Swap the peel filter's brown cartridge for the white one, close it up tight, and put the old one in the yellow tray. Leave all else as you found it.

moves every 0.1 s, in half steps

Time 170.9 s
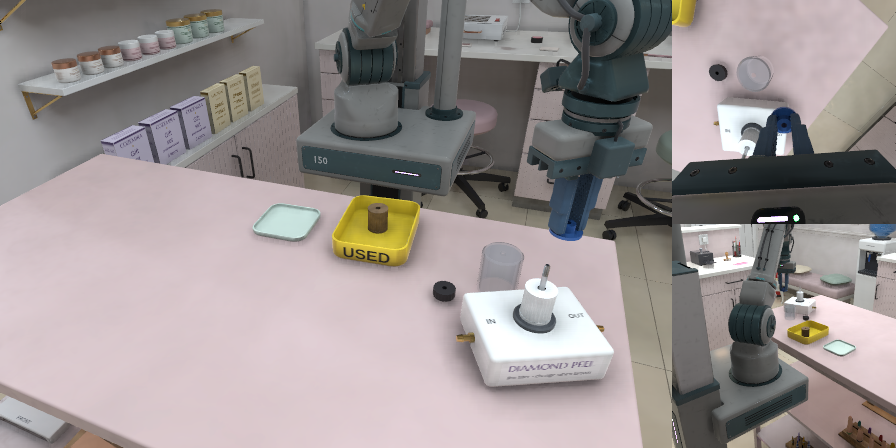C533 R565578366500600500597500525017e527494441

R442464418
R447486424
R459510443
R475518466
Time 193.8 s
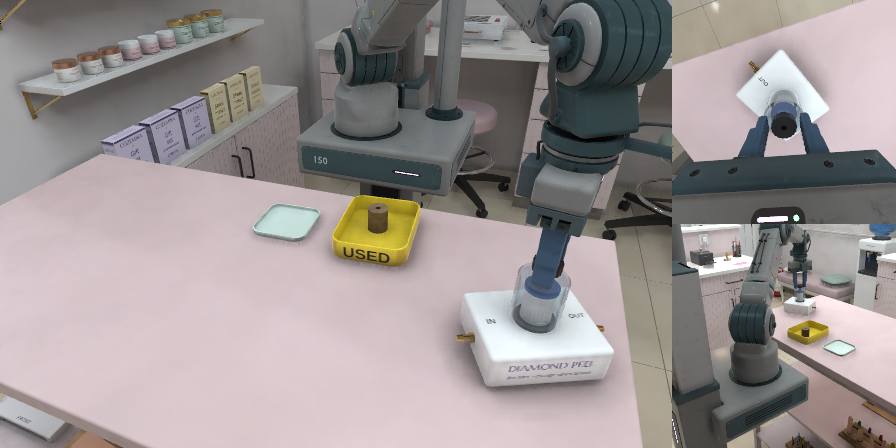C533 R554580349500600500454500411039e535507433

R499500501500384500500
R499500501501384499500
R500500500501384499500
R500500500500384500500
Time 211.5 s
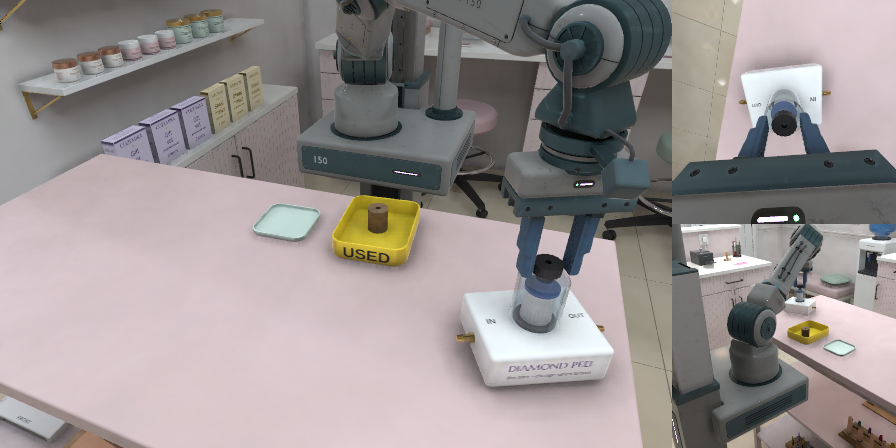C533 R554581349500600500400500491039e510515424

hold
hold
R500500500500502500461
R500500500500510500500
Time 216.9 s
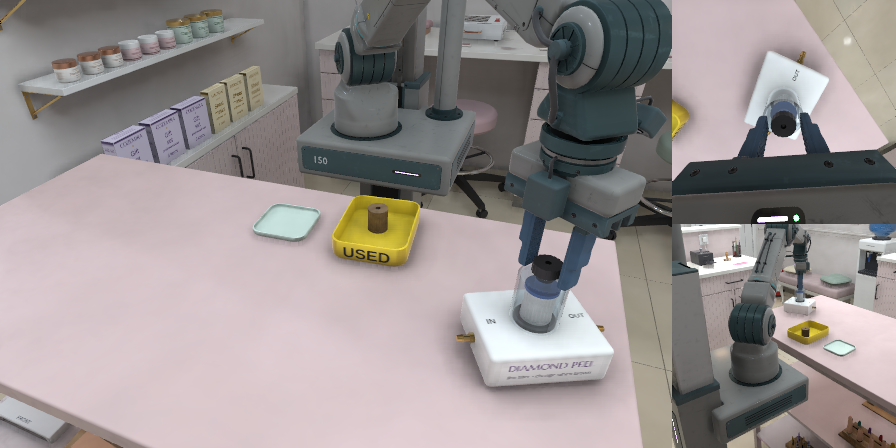C533 R554581349500600500561500421040e531506432

R501498501500384500500
R499500501500384500500
R499500501500384500500
R500500500500384500500
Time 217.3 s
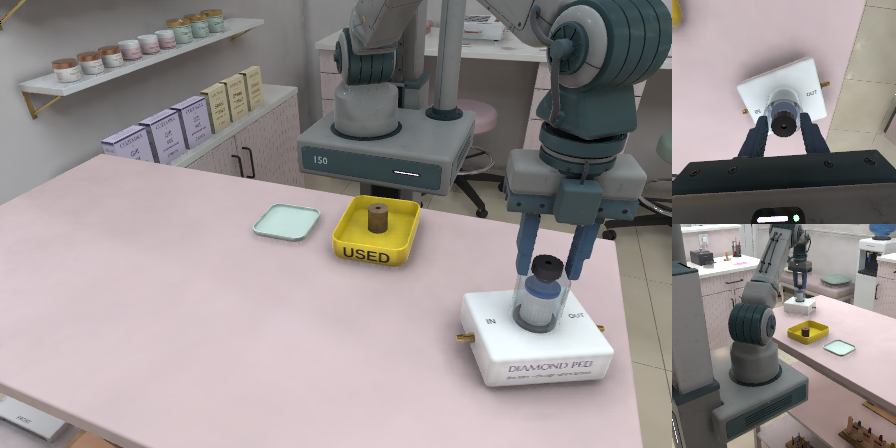C533 R554581349500600500600500491040e527506431

R500500500501384499500
R500498500500384500500
R497498500500384500500
R500498500500384500500
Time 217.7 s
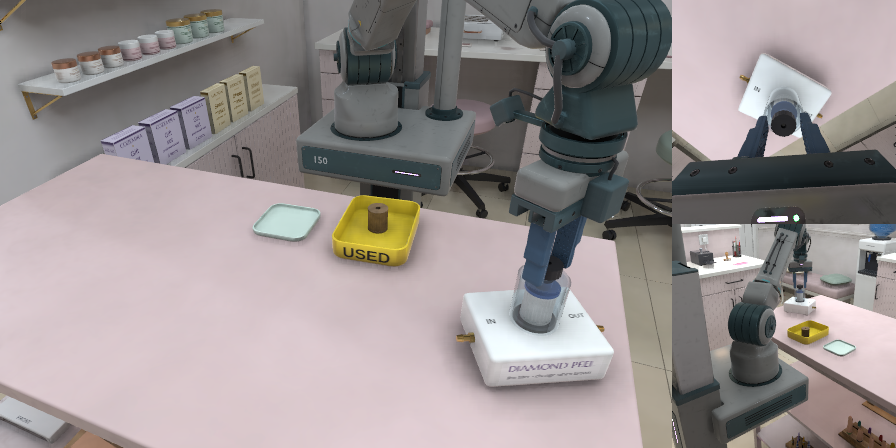C533 R554581349500600500574500567040e522507429

R500500500500384500500
R500500500500384500500
R499500501500384500500
R500500500499384499500
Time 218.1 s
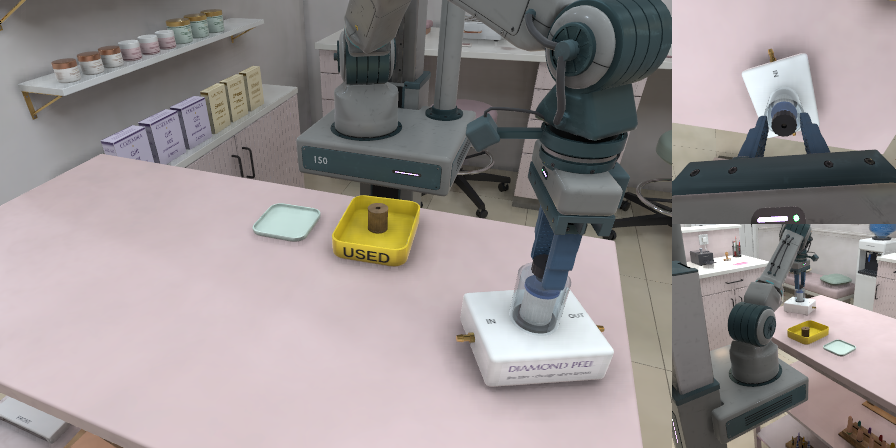C533 R554581349500600500501500600040e518509428

R500500500499384499500
R500500500500384500500
R500500500500384500500
R500500500500384500500e476514492
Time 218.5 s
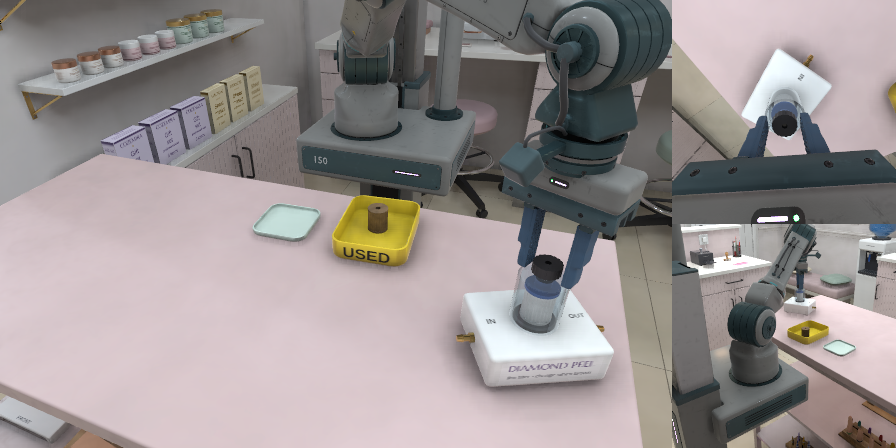C533 R554581349500600501427500568040e515511426

R499498501499384499500
R499500501499384499500
R500500500499388499500
R500500500500422500500
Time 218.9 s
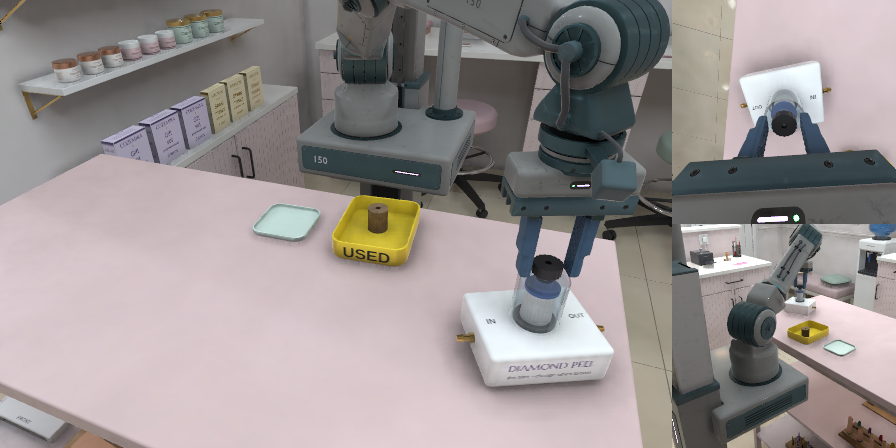C533 R554581349500600500400500495040e510514425

R500500500500464500500
hold
hold
R500498500500502500461
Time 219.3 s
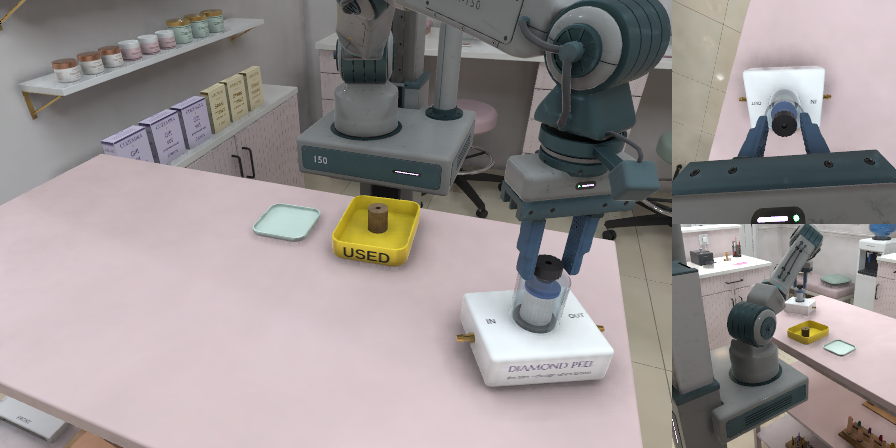C533 R554581349500600500401500488040e510514425

R500500500499508501500
R500500500500540500500
R500502500500574500500
R500504500500594500500
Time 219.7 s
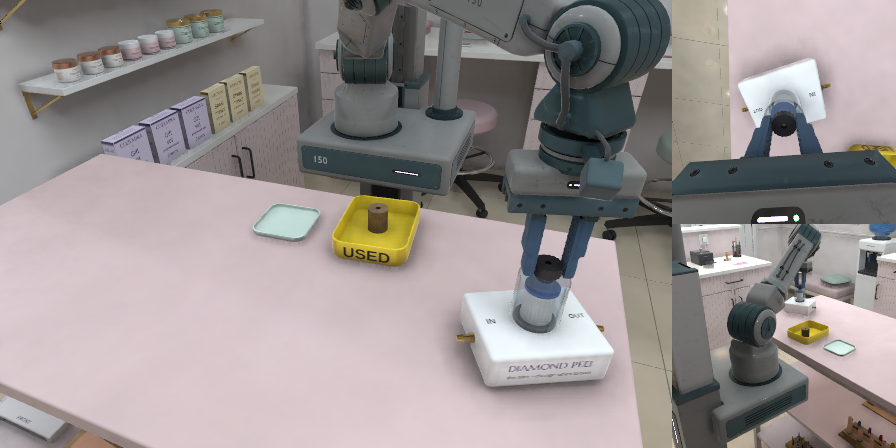C533 R554581349500600500403500522029e511513425

R500504500500598500500
R500506500500600500500
R500506500500600500500
R500506500500600500500
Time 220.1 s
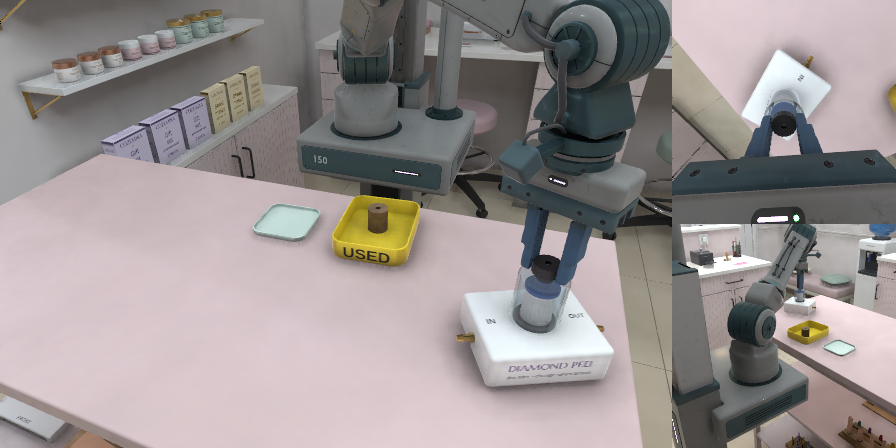C533 R554581349500600500441500580029e514511427

R500508500501598499500
R500508500501598499500
R500510500501600499500
R500510500501600501500
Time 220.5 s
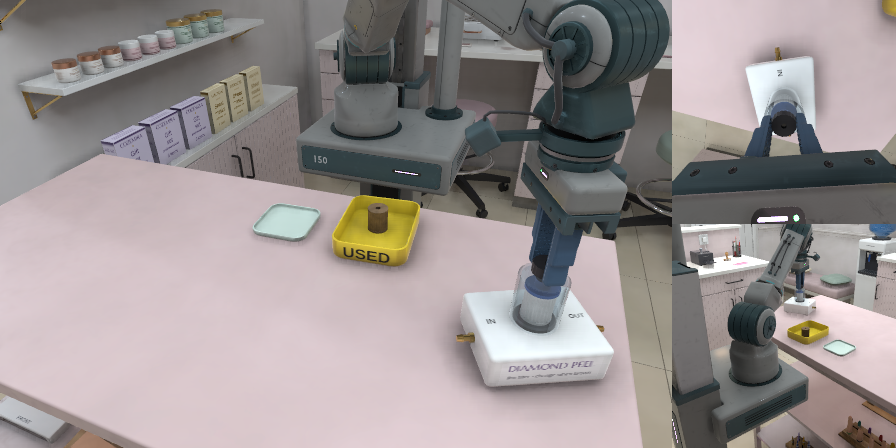C533 R554581349500600500507500600029e518509428

R500510500501596501500e513500502
R500510500500580500500
R500510500501566499500
R500510500501556499500
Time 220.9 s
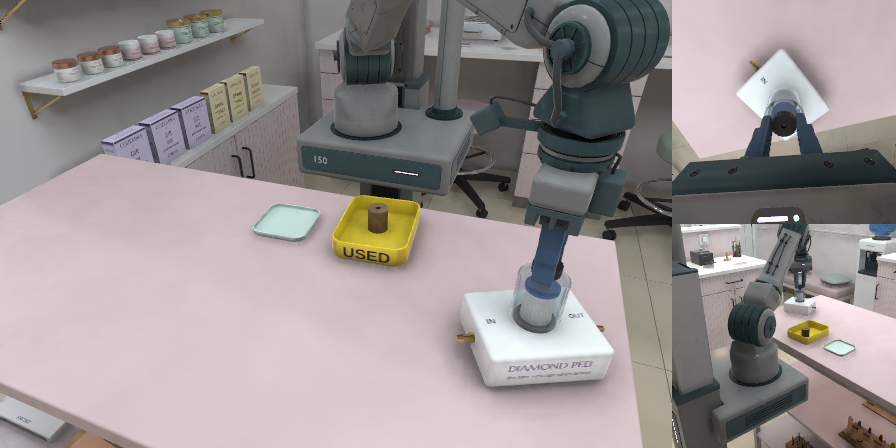C533 R554581349500600500557500582029e520508429

R500510500501554501500
R500510500501554501500
R500510500500554500500
R500508500501554499500
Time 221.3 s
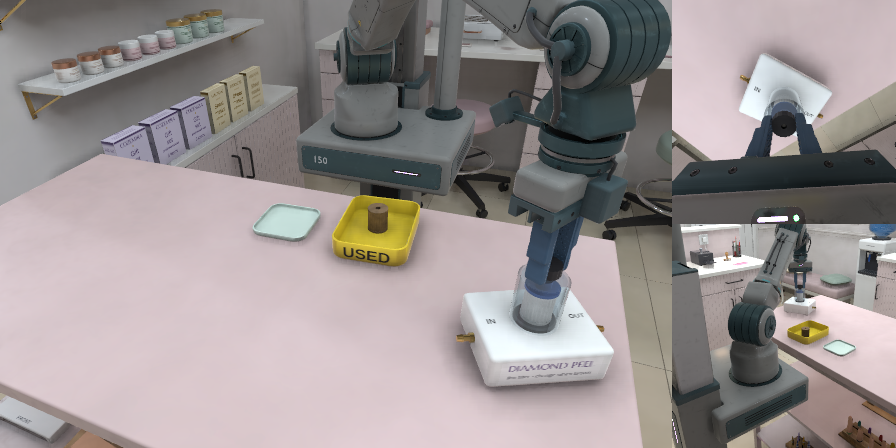C533 R554581349500600499583500555028e522507429

R500508500501556499500
R500508500501556501500
R500508500500556500500
R500508500500556500500
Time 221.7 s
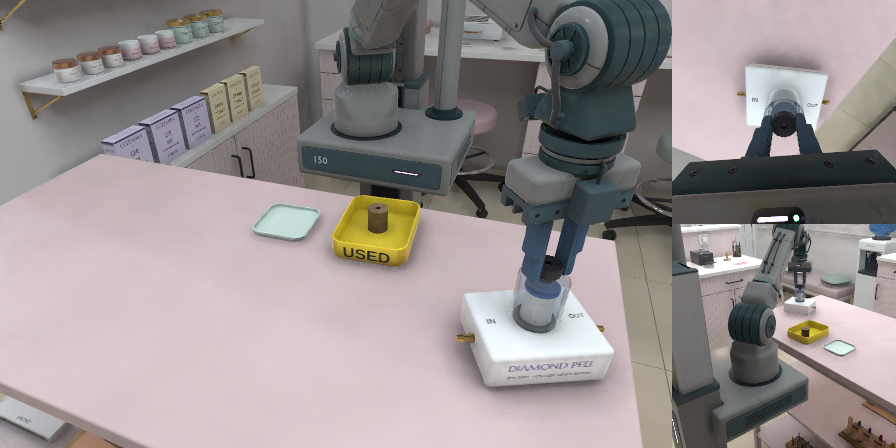C533 R554581349500600499598500521028e524507430

R500508500501556499500
R500508500503558500500
R500508500500558500500
R500508500500558500500
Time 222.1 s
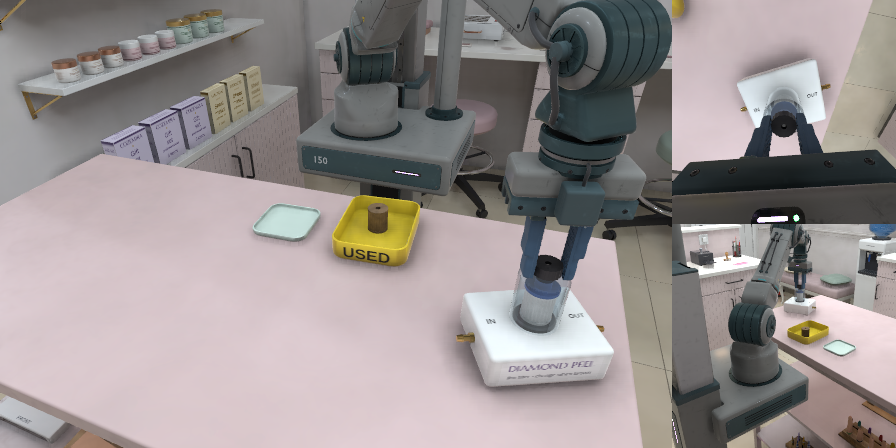C533 R554581349500600499598500483029e526507431

R501508501500556500500
R500508500500556500500
R500506500500554500500
R500506500501554499500
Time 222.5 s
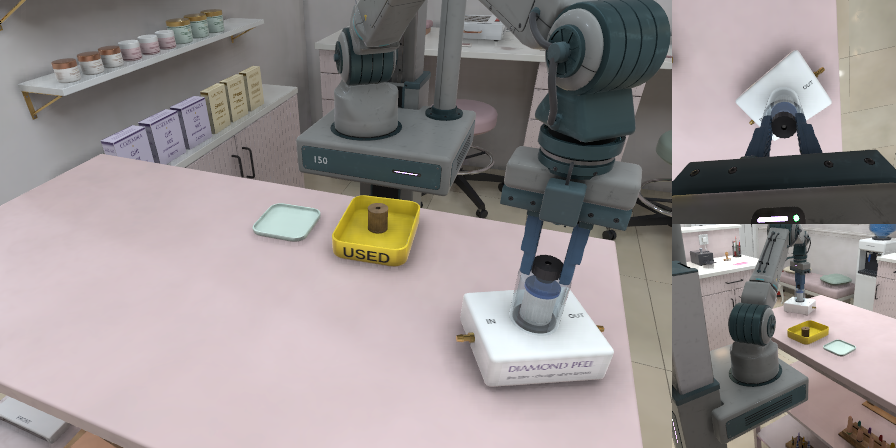C533 R554582349500600499585500448028e529506431

R500506500501556499500
R500506500500558500500
R500504500500554500500
R500504500500534500500
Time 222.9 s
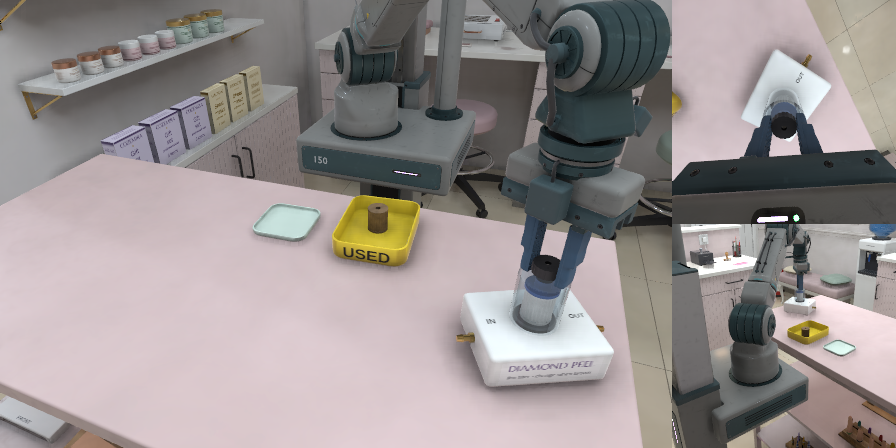C533 R554582349500600500560500420029e531506432

hold
R500504500500504500500
hold
hold
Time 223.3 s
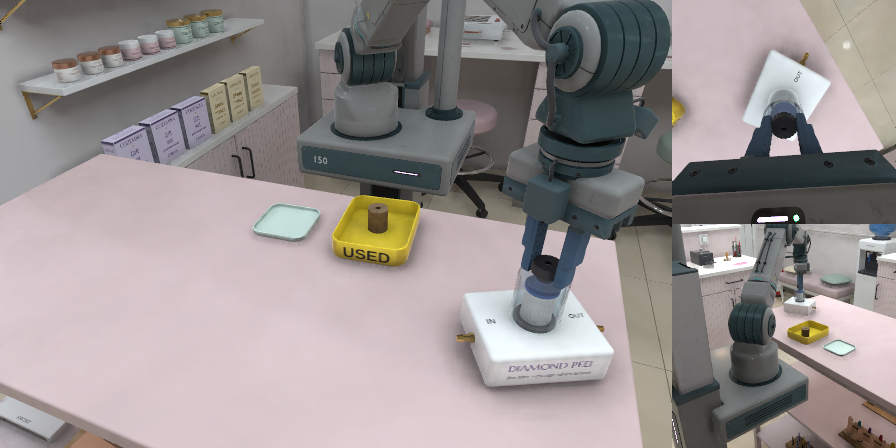C533 R554582349500600500558500418029e531506432

R500500500
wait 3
R500500500500500500515
R500500500500500500511
hold
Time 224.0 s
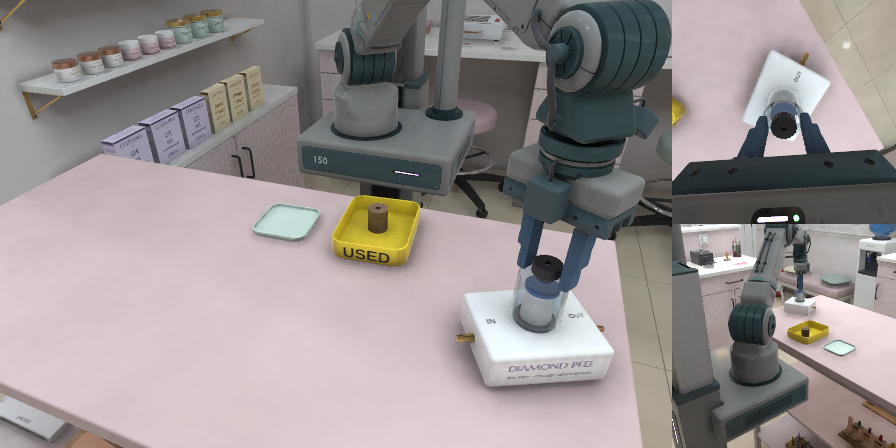C533 R554582349500600500558500418040e531506432

hold
R500500500500496500500
R500500500500464500500
R500502500500424500500
R499502501500400500500
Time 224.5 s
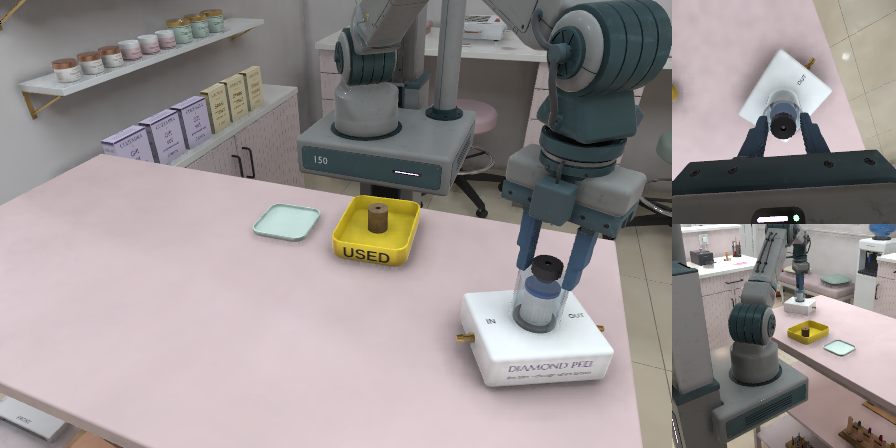C533 R554582349500600500576500435040e530506432

R497502500500394500500
R499500499500392500500
R499500499500392500500
R499500499500392500500
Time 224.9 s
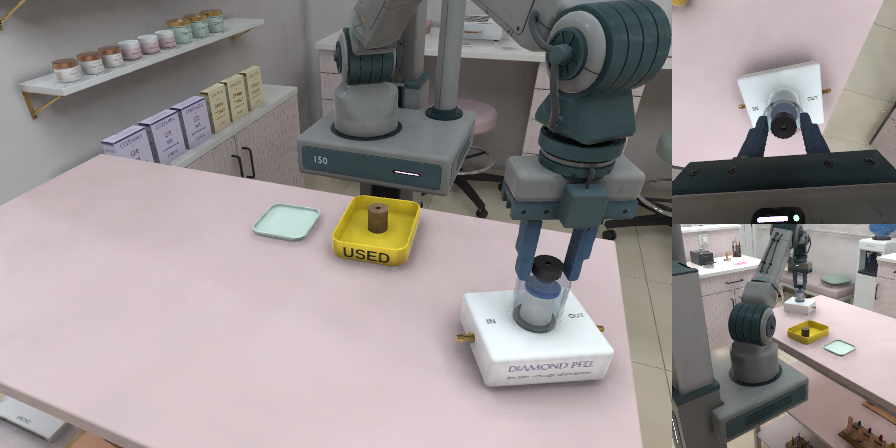C533 R554582349500600500600500506040e526507430

R500498500500392500500
R500498500500392500500
R500498500500392500500
R500498500500394500500
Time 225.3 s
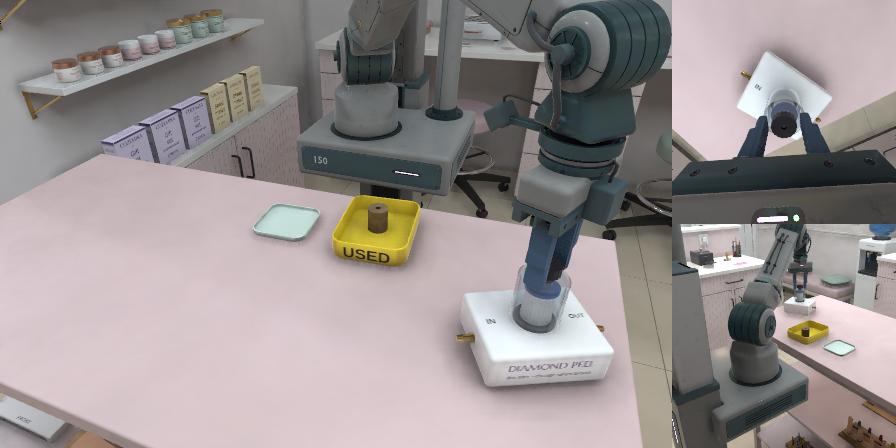C533 R554582349500600500568500574040e522508429

R500500500500394500500
R500500500500392500500
R499498501499392499500
R500498500499392499500
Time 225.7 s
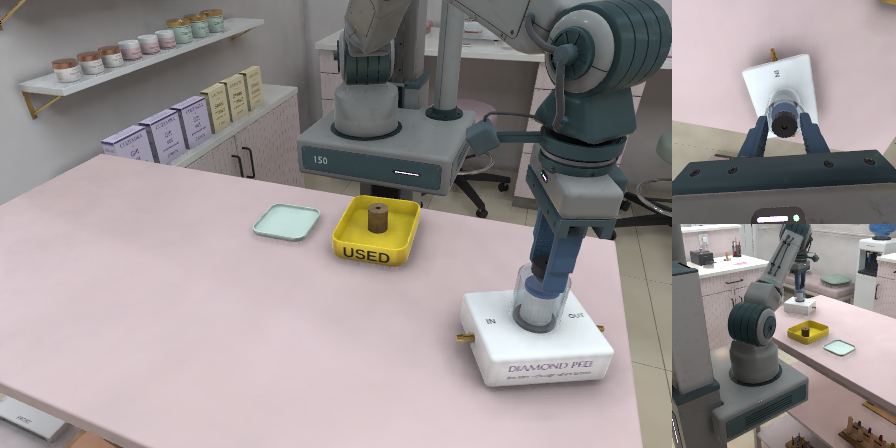C533 R554582349500600500498500600040e518509428

R500498500500392500500
R500498500500392500500
R500498500500394500500
R499498501499394499500
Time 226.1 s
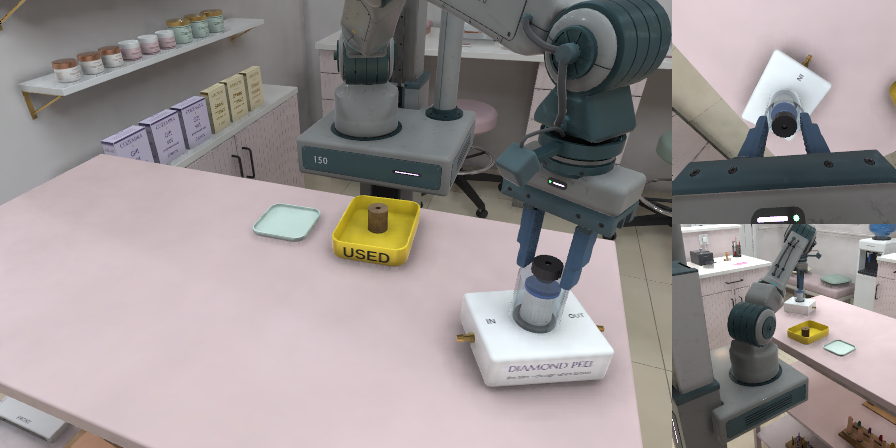C533 R554581349500600500429500571040e514511426

R500498500497392500500
R500500500499392501500
R500498500500394500500e481516490
R500500500500426500500
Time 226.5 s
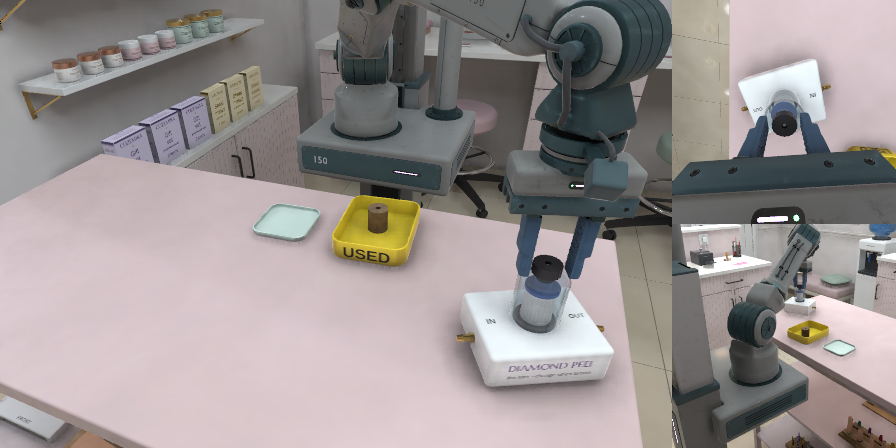C533 R554581349500600500400500502040e511513425

hold
R501500501500494500500
hold
hold
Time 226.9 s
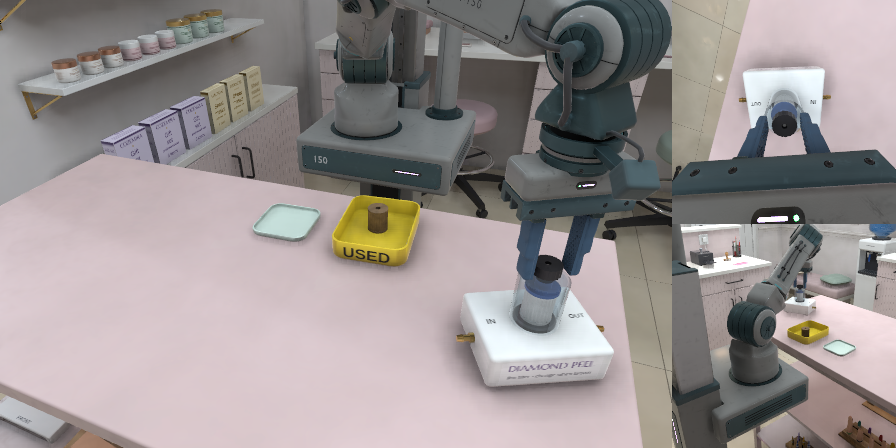C533 R554581349500600500401500488040e510514425

R499500501500500500460
hold
hold
hold
R500500500500502500500
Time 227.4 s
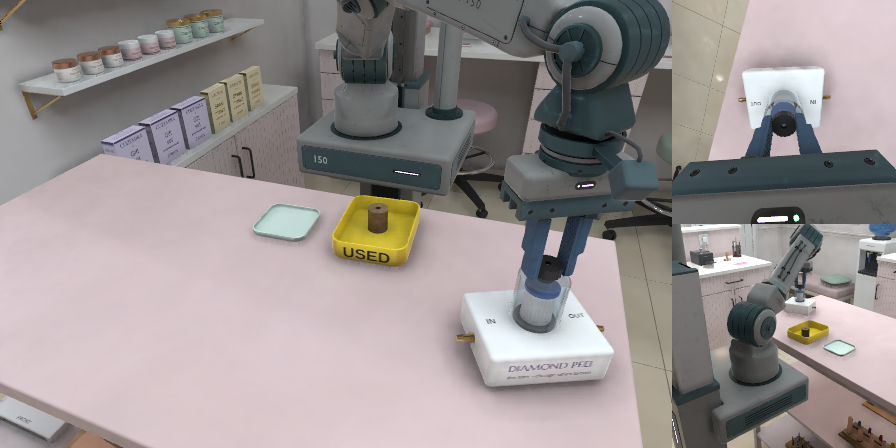C533 R554581349500600500401500488028e510514425

R500500500500518500500
R500502500500536500500
R500502500500542500500
R500500500500486500500
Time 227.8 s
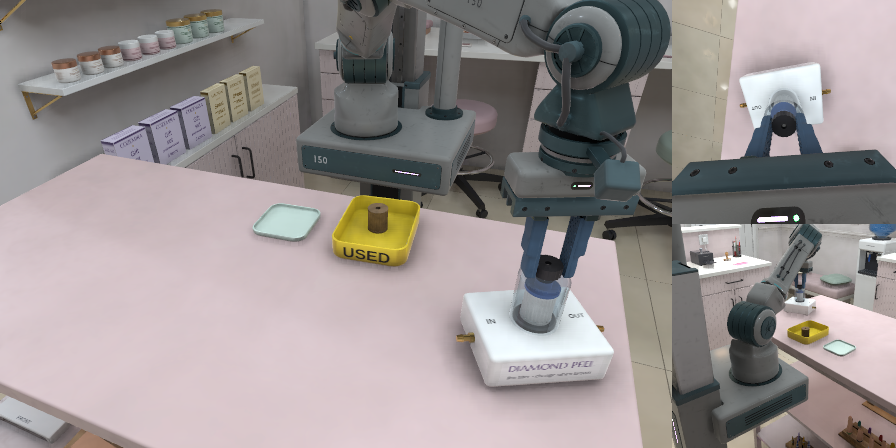C533 R554581349500600500400500505029e511513425

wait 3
R500500500500500500500
hold
R500498500
R500496500501504499500
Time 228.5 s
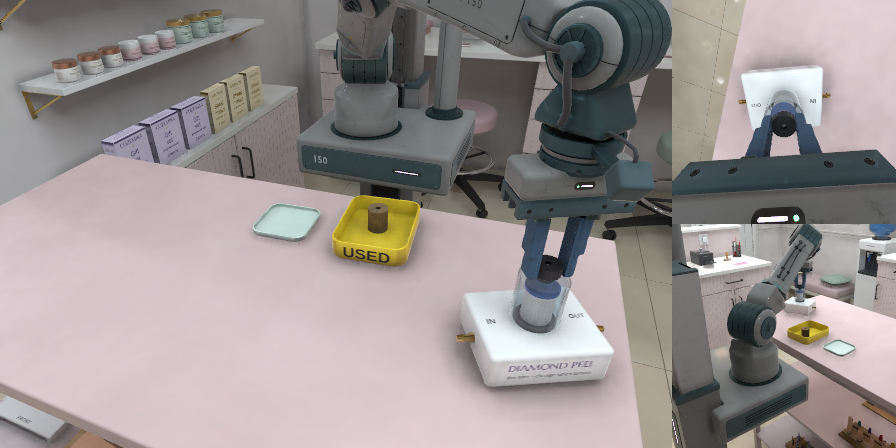C533 R554581349500600500400500492028e510514425

R500496500501516499500
R500494500500526500500
R501494501499532499500
R500494503499532499500
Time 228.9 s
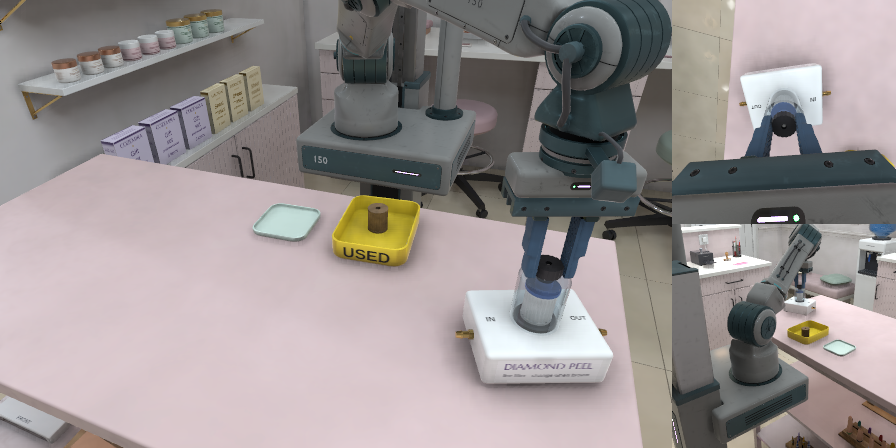C533 R554581349500600500400500507028e511513425

R499494501500532500500
R500494500500532500500
R500494500500532500500
R500494500500532500500
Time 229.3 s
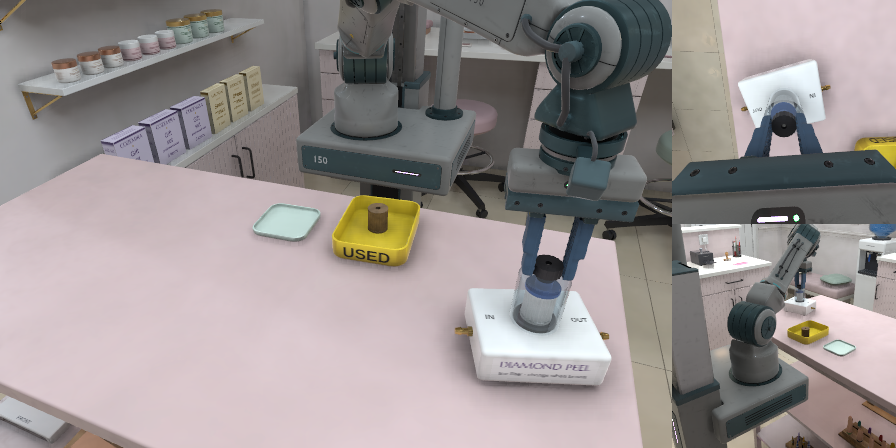C533 R554581349500600500404500527029e512513425

R500494500500530500500
R501496501500526500500
R501498501
hold
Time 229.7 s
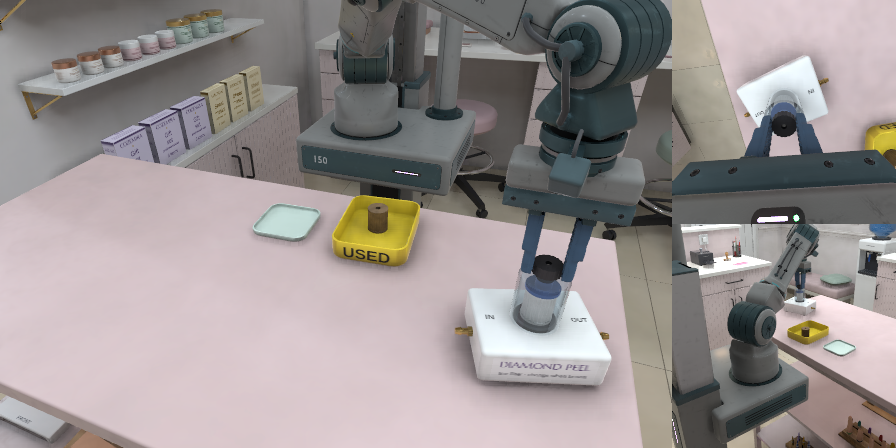C533 R554581349500600500408500540029e513512426

hold
R501496501
R500494500500504497500
R500492500500512497500
R501492501500520500500
R501492501500524500500
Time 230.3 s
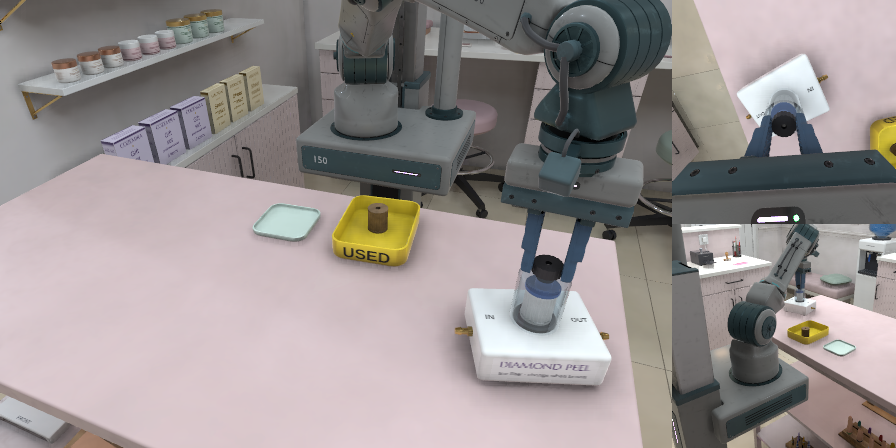C533 R554581349500600500412500548029e513512426

R501492501500526500500
R501494501500526500500
R501494501500526500500
R500494500499526499500
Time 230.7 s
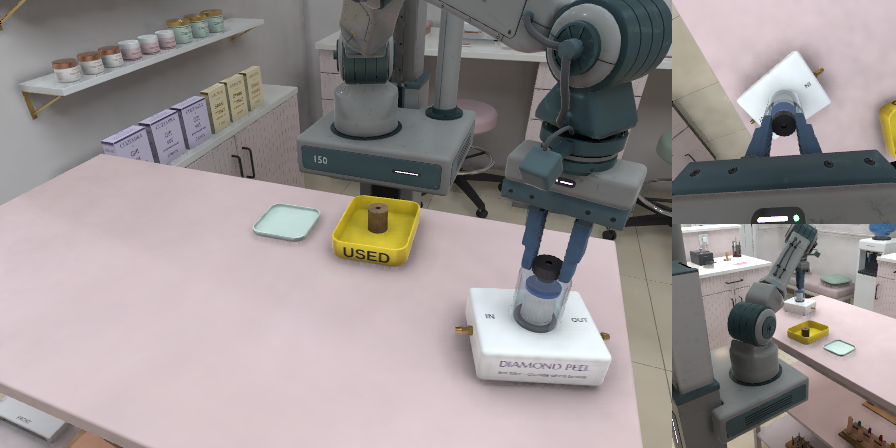C533 R554580349500600501422500563028e514511426

R500494500499526499500
R500496500500518500500
R499500501
hold
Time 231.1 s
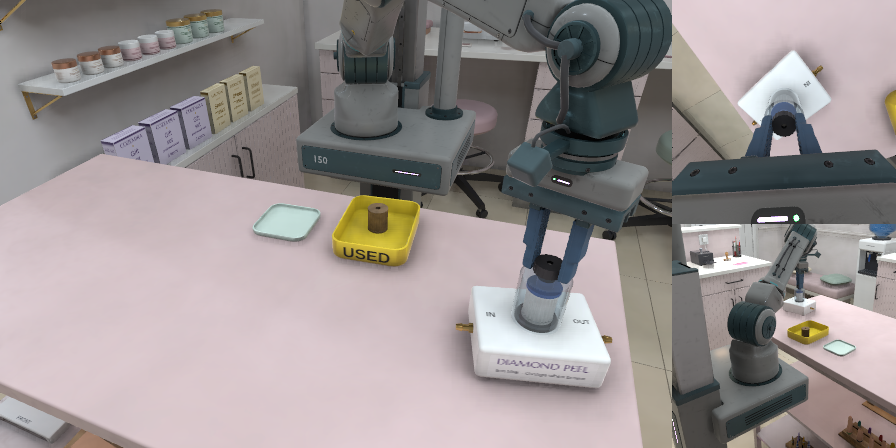C533 R554580349500600500428500570028e514511426

hold
hold
hold
R500500500500502500526
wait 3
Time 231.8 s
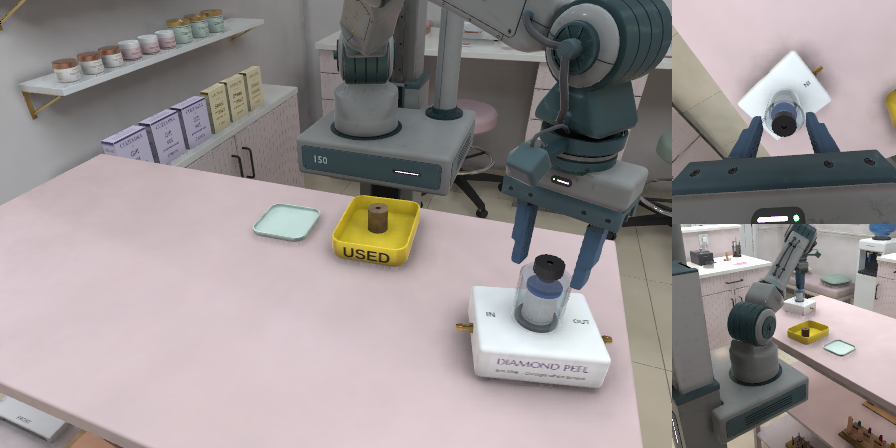C533 R554580349500600500429500570054e514511426

R499486501
R499464501
R497438508500524500511
R494424524500564500500
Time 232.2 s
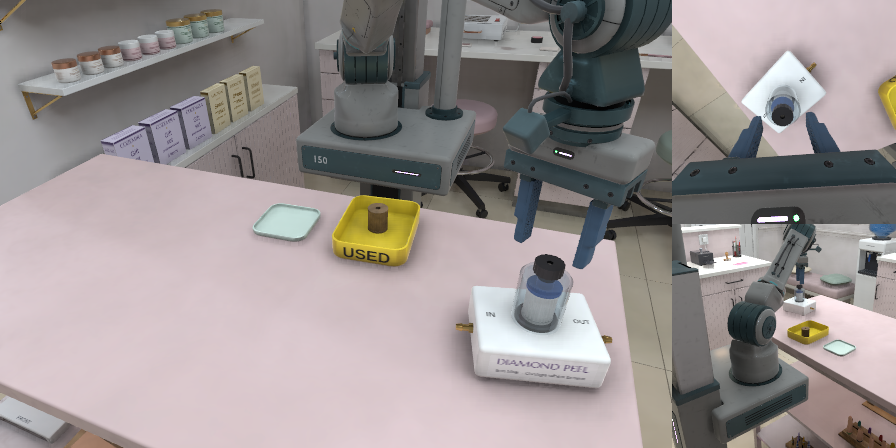C533 R554572350500600500438500578065e515509428

R489426548500598500516
R485438570500610500500
R482460573503612500500
R484482557503612500500
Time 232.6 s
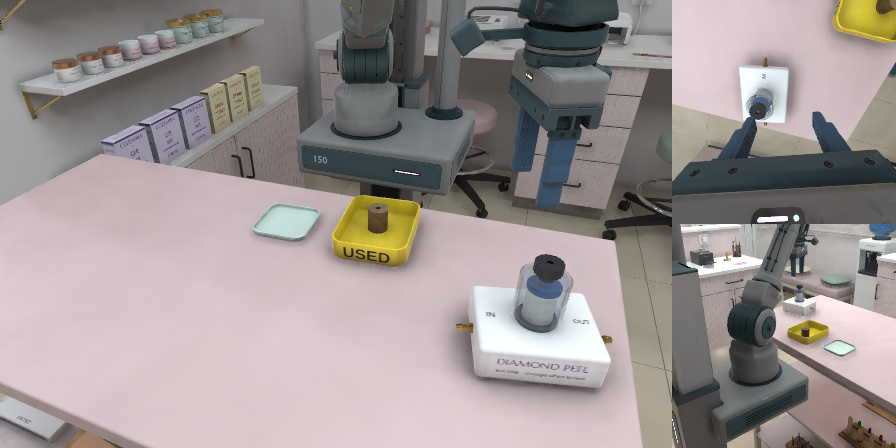C533 R550561363500600500510500600070e514493440

R491498535503590500500
R496502517500548500500
hold
R499500499
